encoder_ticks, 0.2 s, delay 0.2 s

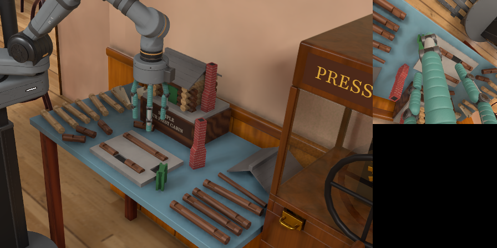R joints -46 21 31 89 -20 71 18, 530 279 286, -1 0 -100, -22 -97 0, 81. Torso joints 863. Base. Camera 1440 -577 997, -58 65 -50, 72 69 7
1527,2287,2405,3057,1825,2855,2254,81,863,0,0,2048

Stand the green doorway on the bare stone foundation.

1456,2337,2533,3070,1883,2682,2561,56,863,0,0,2048
